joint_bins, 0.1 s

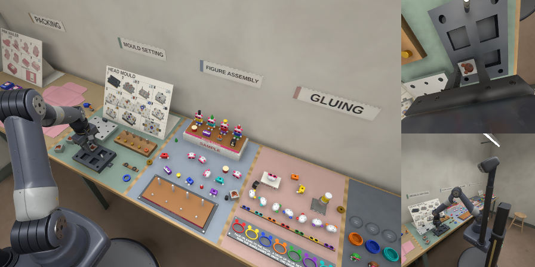R joints -34 49 83 0 49 126, 463 275 840, 0 0 -100, -100 3 0, 36. Torso joints 491. Base. Camera 48 -525 1736, 61 29 -74, 43 -90 0

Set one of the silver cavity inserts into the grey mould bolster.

128 128 128 128 128 128 118 128 128 128 128
